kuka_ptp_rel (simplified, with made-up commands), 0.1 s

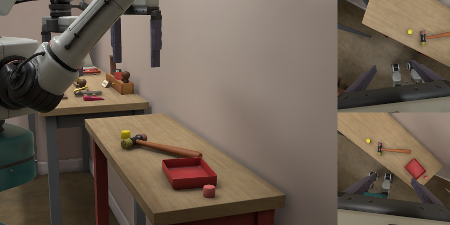R joints 152 36 -122 95 -43 97 -131, 394 -198 285, 0 0 -100, -3 -100 0, 128. L joints 128 31 -100 95 -57 97 -116, 421 131 226, 0 0 -100, 3 -100 0, 128. Torso joints 323. Base. Camera -562 -1092 442, 76 62 -22, 63 -77 0

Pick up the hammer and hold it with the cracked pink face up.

R: PTP_REL {A1 -0.65, A2 0.18, A3 0.57, A4 -0.31, A5 -0.50, A6 0.31, A7 4.26}
R: GRIP(125.0)
L: PTP_REL {A1 0.26, A2 -1.01, A3 -0.75, A4 -0.35, A5 0.00, A6 -0.59, A7 3.84}
L: GRIP(124.0)
